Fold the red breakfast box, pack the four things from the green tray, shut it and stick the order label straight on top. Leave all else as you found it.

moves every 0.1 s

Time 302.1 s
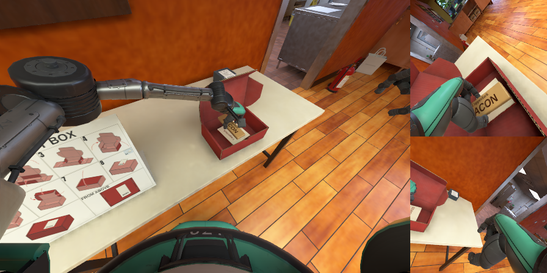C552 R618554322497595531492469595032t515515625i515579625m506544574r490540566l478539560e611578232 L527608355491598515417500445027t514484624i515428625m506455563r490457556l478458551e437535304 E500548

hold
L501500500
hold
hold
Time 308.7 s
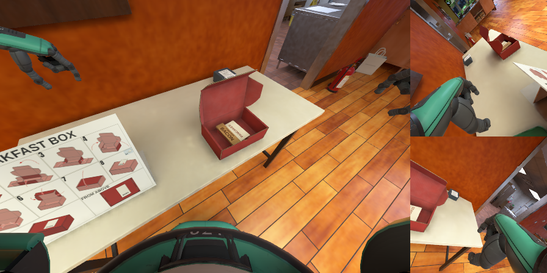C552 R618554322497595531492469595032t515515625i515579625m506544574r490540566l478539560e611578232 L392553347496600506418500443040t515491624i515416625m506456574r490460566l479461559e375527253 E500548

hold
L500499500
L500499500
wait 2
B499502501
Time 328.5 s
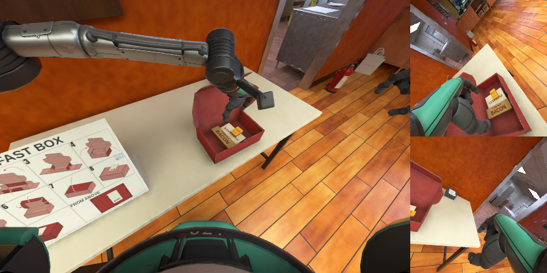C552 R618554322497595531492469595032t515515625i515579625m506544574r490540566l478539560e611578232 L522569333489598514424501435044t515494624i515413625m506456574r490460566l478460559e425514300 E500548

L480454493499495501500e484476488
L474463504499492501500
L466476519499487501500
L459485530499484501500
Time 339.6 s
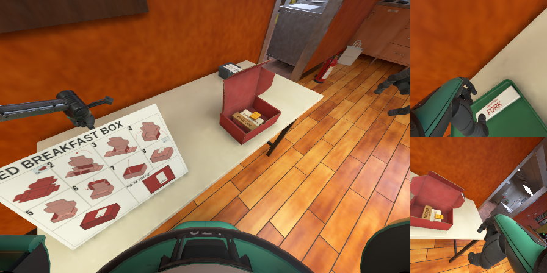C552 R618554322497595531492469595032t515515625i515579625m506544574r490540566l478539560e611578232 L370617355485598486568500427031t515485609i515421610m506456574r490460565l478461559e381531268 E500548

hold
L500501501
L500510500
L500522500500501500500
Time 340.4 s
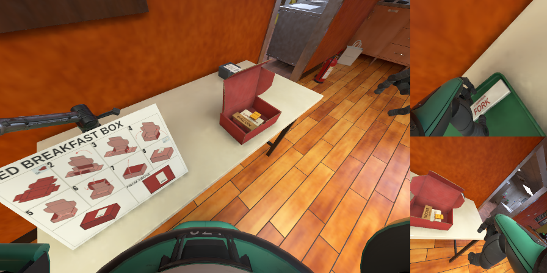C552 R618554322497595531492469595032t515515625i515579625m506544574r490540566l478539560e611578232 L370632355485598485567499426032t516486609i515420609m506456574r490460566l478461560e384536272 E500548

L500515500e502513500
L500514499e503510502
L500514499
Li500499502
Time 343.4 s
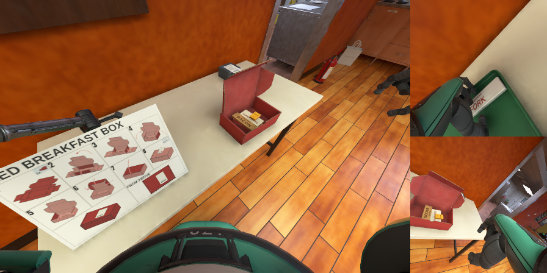C552 R618554322497595531492469595032t515515625i515579625m506544574r490540566l478539560e611578232 L370634355483598488567503426032t516486609i515420609m506456574r490460566l478461560e384540272 E500548

hold
hold
L501503497
L502499496
Li500502501
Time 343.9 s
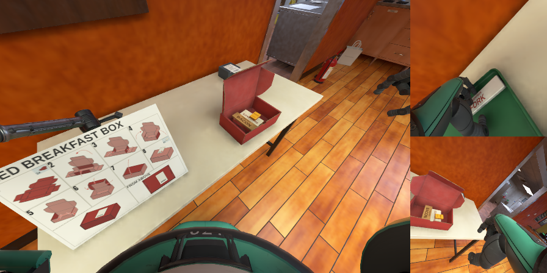C552 R618554322497595531492469595032t515515625i515579625m506544574r490540566l478539560e611578232 L371634353484598487567501426032t516486609i515421609m506456574r490460566l478461560e383540271 E500548

L501499499
L501501500i500499500
L501503500i500499500
L500505500
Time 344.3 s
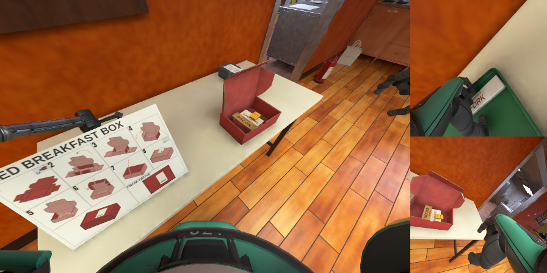C552 R618554322497595531492469595032t515515625i515579625m506544574r490540566l478539560e611578232 L371635354484598486567500426032t515486609i516421609m506456574r490460566l478461560e384540272 E500548

L500506500
L500506499
hold
Li499498501
Lt500501500i499497502
Lt501498498i500501499
L501504499t501495498i501504499
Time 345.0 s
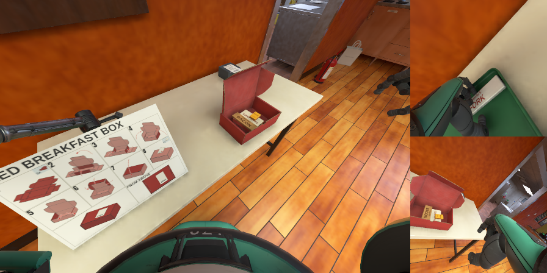C552 R618554322497595531492469595032t515515625i515579625m506544574r490540566l478539560e611578232 L371635354484598487568501426030t516485608i516422608m506456574r490460566l478461560e384540272 E500548

L501502499
Lt501495499i501505500
Lt501496500i501504501
Li500504501
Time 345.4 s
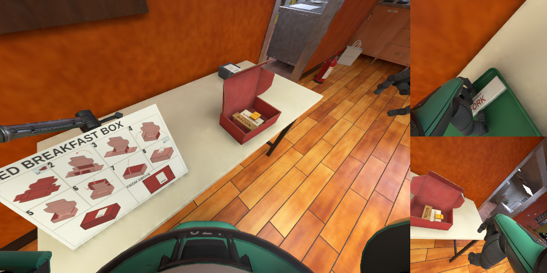C552 R618554322497595531492469595032t515515625i515579625m506544574r490540566l478539560e611578232 L371635353484598486567500426022t517479606i517427607m506456574r490460566l478461560e384540272 E500548

Lt500498500i500504501
Lt500498500i500505501
Lt499500500i500500501
Lt500499499i501503499m500500499l501500499
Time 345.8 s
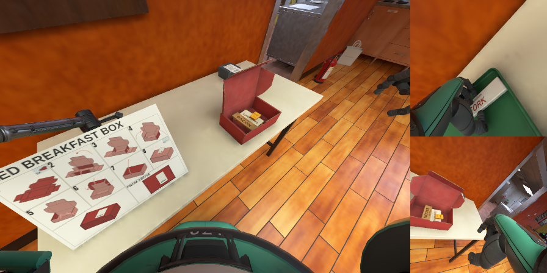C552 R618554322497595531492469595032t515515625i515579625m506544574r490540566l478539560e611578232 L371635354484598486567500426020t516478607i517429608m506456574r490460566l478461560e384540272 E500548

Lt500495498i501506497m500500497r500500497l501500497
Lt501491497i502509496
Lt501492498i501508497m500500497r500500497
Li501508499m500500497r500500497l501499497
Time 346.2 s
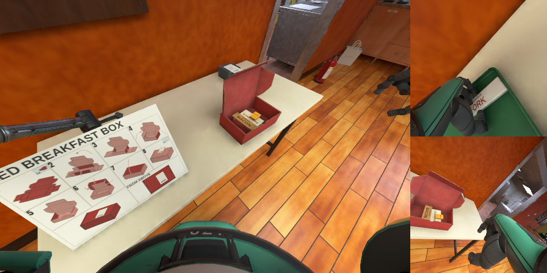C552 R618554322497595531492469595032t515515625i515579625m506544574r490540566l478539560e611578232 L371635353485598486567500426019t517477606i517431606m506456571r490460563l479461557e384540272 E500548

L500496500t500496500i500504500m500500497
L500491500t501496499i501505499m500500497r500500497
L499488500m500500497r500500497l500500498
L500486500m500500497l500500498
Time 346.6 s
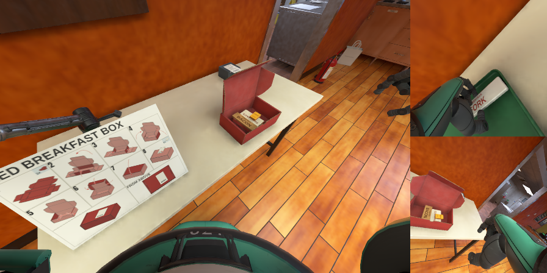C552 R618554322497595531492469595032t515515625i515579625m506544574r490540566l478539560e611578232 L371632353485598486567500426018t517477607i517431607m506456567r490460559l479460554e383539270 E500548

L500478500t500497499i500505499m500500497r500499497l500500498
L500468500m500500497l500499498e493486490
L499459501e492483487
L500458501t500496498i501505498m500499498r499499499
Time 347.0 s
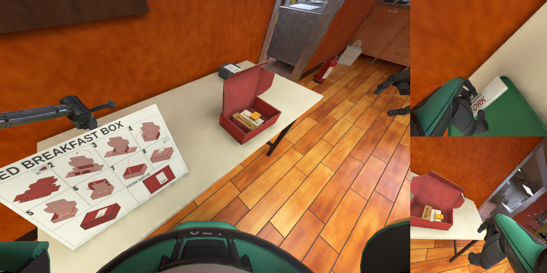C552 R618554322497595531492469595032t515515625i515579625m506544574r490540566l478539560e611578232 L371618353485598486567500426018t517477607i517431608m506456564r491459557l479459551e380534267 E500548

L500472500t500495498i501506497l500499499
Lt500494498i501507497r499498499
L500499500t500493498i501508497
Lt500496499i501505499
L500496500t500497499
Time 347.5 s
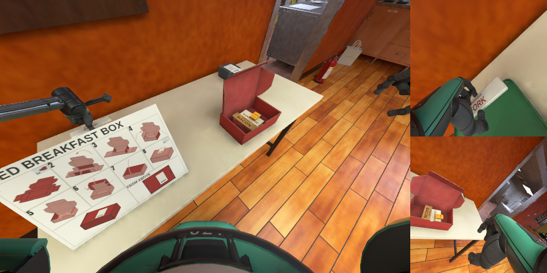C552 R618554322497595531492469595032t515515625i515579625m506544574r490540566l478539560e611578232 L371613353485598486568500426019t517477607i517431608m506455563r490458556l478458551e379532265 E500548

L500477500
L500456500
L500444500t500496499
L500443500t500495498i501506497
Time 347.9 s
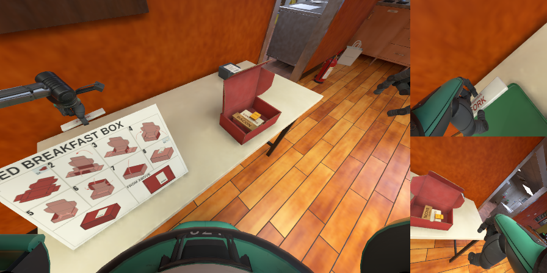C552 R618554322497595531492469595032t515515625i515579625m506544574r490540566l478539560e611578232 L371598353485598486568500426019t517477607i517431608m506455563r490458556l478458551e377530261 E500548

L500443500t500494498i501507497e497487493
L499444500t500493498i501508497e498486495
L500444501t500492497i501509496
L500444501499501501500t500491497i501510496
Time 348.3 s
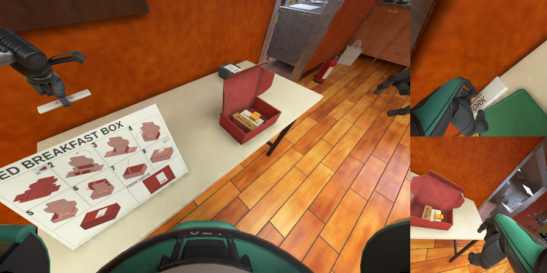C552 R618554322497595531492469595032t515515625i515579625m506544574r490540566l478539560e611578232 L371575353485598486568500426019t517477607i517431607m506455563r490458556l478458551e376525258 E500548

L500443501
L503446501
L520463503500504500500i502510496
L539481505500509500500e505491508
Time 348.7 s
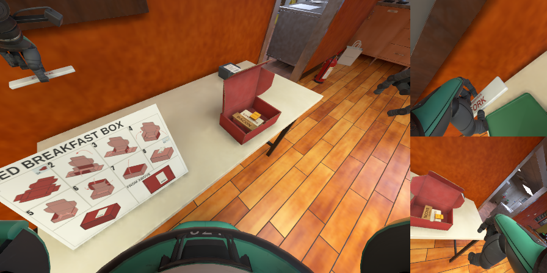C552 R618554322497595531492469595032t515515625i515579625m506544574r490540566l478539560e611578232 L374554354484598486566500425019t517477607i517431607m506455563r490458556l478458551e378520260 E500548

L550493507500513500500t500492497i501509497e506491510
L554497508500514500500t500495498i501506498
L556498508500514500500t500497499i501505499
L556498507499513499500
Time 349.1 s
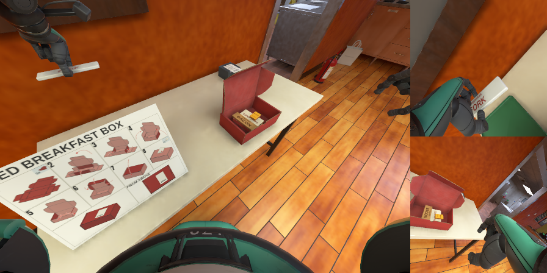C552 R618554322497595531492469595032t515515625i515579625m506544574r490540566l478539560e611578232 L396552357481598490550500413019t517477607i517431608m506455563r490458556l478458551e380517265 E500548

L555499503499513499500i501505498
L555499499500514500500e509492512
L556499495500515500500i500505498e508492510
L555499492500515499500e509493511
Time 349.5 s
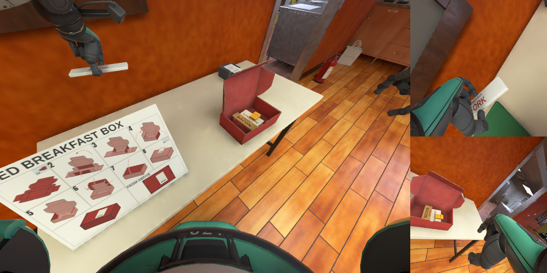C552 R618554322497595531492469595032t515515625i515579625m506544574r490540566l478539560e611578232 L419551358479598493532500405019t517477607i517431608m506455563r490458556l478458551e385514271 E500548

L555501491500514499500e510494512
L555500490500514499500t500496498i501506498
L555499487500515500500i501505498
L553500483500515500500
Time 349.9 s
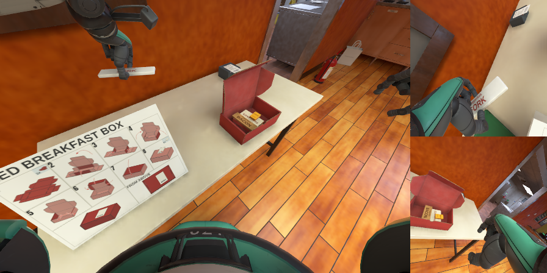C552 R618554322497595531492469595032t515515625i515579625m506544574r490540566l478539560e611578232 L442552354479598498511500401019t517477607i517431608m506455563r490458556l478458551e389512276 E500548

L551500479500515499500t500497499e510493509
L550500476499516499500t500496499
L550499475499516499500
L550500474500516500500t500495498i501506498
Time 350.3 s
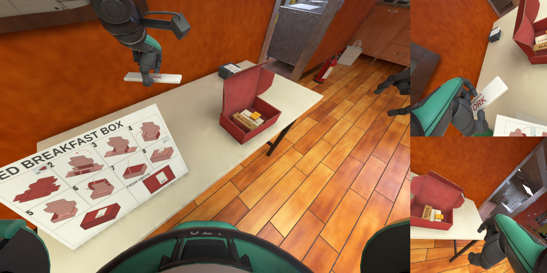C552 R618554322497595531492469595032t515515625i515579625m506544574r490540566l478539560e611578232 L464551345479598502489500401019t517477607i517430607m506455563r490458556l478458551e395509281 E500548

L547503471500516500500t500496498
L544505468500516499500t500497499i501505499e513494509
L541507464499516499500i501505498e513493508
L540508462499517499500t500495499i501507498
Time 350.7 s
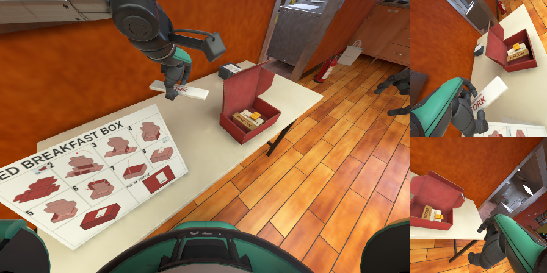C552 R618554322497595531492469595032t515515625i515579625m506544574r490540566l478539560e611578232 L483553332480598507466500406019t517477607i517430608m506455563r490458556l478458551e401507285 E500548

L539509461500517499500t499496499i500506498
L536508464500515499500t500495498
L523505477499510500500t500494498i501507497
Lt500495498i501506498
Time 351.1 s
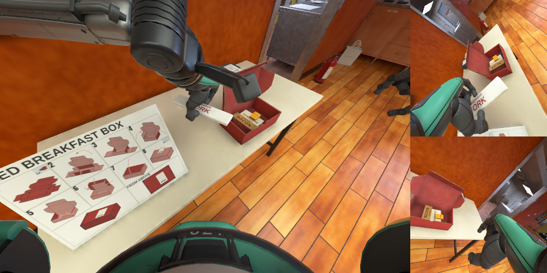C552 R618554322497595531492469595032t515515625i515579625m506544574r490540566l478539560e611578232 L497557319482598511447500415019t517477607i517431608m506455563r490458556l478458551e407506290 E500548

L501500500t500496498i501505498
Lt500497499
hold
B500497502
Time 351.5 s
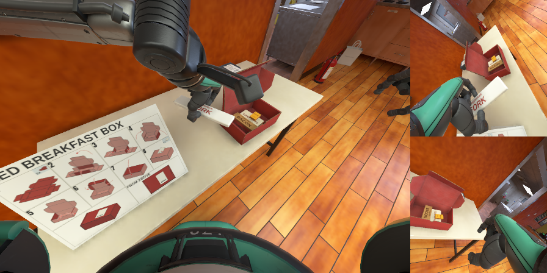C552 R618554322497595531492469595032t515515625i515579625m506544574r490540566l478539560e611578232 L498557319482598511447499415019t517477607i517431608m506455563r490458556l478458551e407507290 E500548

B501491507
B503484512
B504479515
B504473520
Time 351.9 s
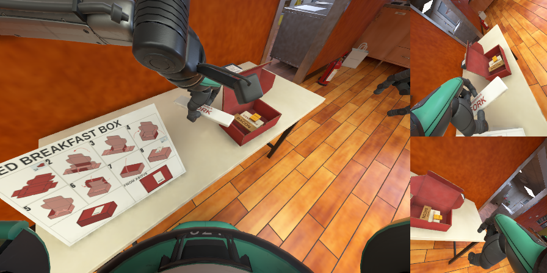C551 R618554322498595531492469595032t515515625i515579625m506544574r490540566l478539560e611578232 L498557319482598511447500415019t517477607i517431608m506455563r490458556l478458551e408507290 E500548

B505467524
B506462528
B507458532
B508454535
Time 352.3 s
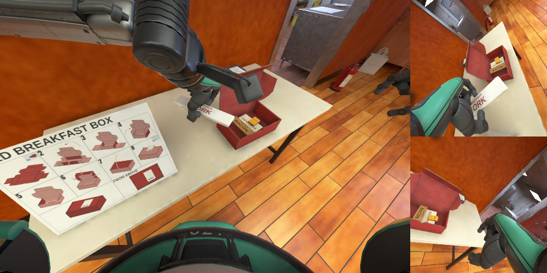C551 R618554322498595531492469595032t515515625i515579625m506544574r490540566l478539560e611578232 L498557319482598511447500415019t517477607i517431608m506455563r490458556l478458551e408507290 E500548

B509450537
B510447539
B511444541
B511442543
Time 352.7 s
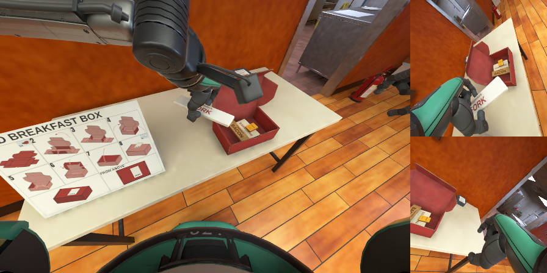C551 R618554322497595531492469595032t515515625i515579625m506544574r490540566l478539560e611578232 L497557319482598511447500415019t517477607i517431608m506455563r490458556l478458551e407507290 E500548

B510442544
B510442544
B511442543
B511442543
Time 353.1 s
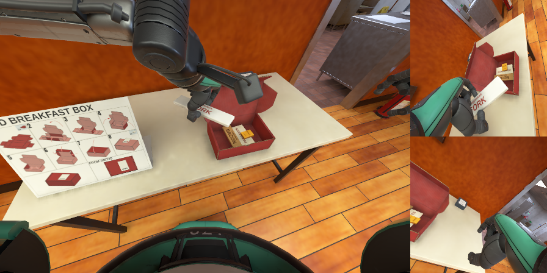C551 R618554322497595531492469595032t515515625i515579625m506544574r490540566l478539560e611578232 L497557319482598511447500415019t517477607i517431608m506455563r490458556l478458551e407507290 E500548

L500500501 B510444542
B510447540
B509449537
B508452535
